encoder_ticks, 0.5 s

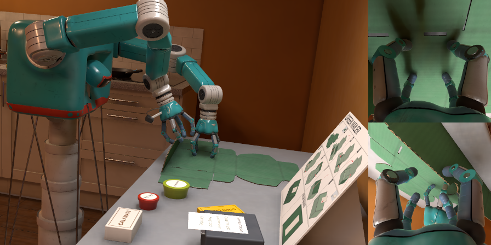R joints 110 26 -114 112 62 -60 34, 441 -54 88, 50 -2 -87, 5 100 0, 58, tips 0 -35 123, 37 0 123, 0 36 123, -35 0 123. L joints 86 18 -95 60 97 -68 -80, 520 46 15, 0 0 -100, 75 67 0, 76, tips 0 45 123, 45 0 123, 0 -45 123, -43 0 123. Torso joints 435. Base. Camera 547 -1447 433, -7 98 -21, 99 9 9
3296,2340,752,3327,2757,1369,2440,58,0,-35,123,37,0,123,0,36,123,-35,0,123,3031,2247,964,2731,3155,1271,1136,76,0,45,123,45,0,123,0,-45,123,-43,0,123,435,0,0,2048

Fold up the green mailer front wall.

3266,2332,737,3243,2759,1408,2378,57,0,-35,123,24,0,120,0,35,123,-35,0,123,3015,2231,955,2708,3150,1280,1129,77,0,45,123,41,0,124,0,-46,123,-55,0,124,434,0,0,2048
